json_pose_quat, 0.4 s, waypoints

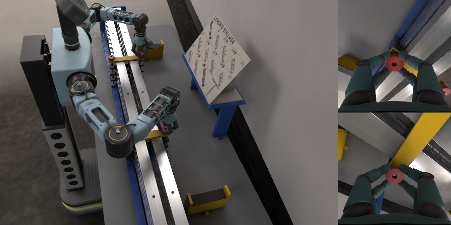R 414 -293 263, 0 0 -100, -56 83 0, 14, tips 19 -15 130, 19 16 131, -19 15 130, -19 -15 130. L 404 307 262, 0 0 -100, -82 -58 0, 13, tips 19 14 130, 19 -15 131, -19 -16 130, -19 15 130. Base. Camera 148 -1061 1265, 23 64 -74, 96 -25 8
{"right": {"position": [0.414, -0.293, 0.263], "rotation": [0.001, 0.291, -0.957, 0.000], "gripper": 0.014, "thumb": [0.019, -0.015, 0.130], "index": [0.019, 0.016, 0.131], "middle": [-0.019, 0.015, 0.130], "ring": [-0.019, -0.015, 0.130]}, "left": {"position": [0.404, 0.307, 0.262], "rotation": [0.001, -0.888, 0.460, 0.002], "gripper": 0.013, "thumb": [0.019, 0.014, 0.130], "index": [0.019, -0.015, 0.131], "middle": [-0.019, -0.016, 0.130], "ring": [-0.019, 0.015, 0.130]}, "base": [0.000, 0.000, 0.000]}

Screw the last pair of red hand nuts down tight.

{"right": {"position": [0.415, -0.293, 0.263], "rotation": [0.001, -0.194, -0.981, 0.000], "gripper": 0.000, "thumb": [0.018, -0.007, 0.127], "index": [0.019, -0.001, 0.124], "middle": [-0.019, 0.001, 0.124], "ring": [-0.019, 0.001, 0.123]}, "left": {"position": [0.405, 0.307, 0.263], "rotation": [0.002, -0.566, 0.824, 0.001], "gripper": 0.000, "thumb": [0.018, 0.003, 0.126], "index": [0.019, 0.004, 0.122], "middle": [-0.019, 0.000, 0.123], "ring": [-0.019, -0.002, 0.123]}}
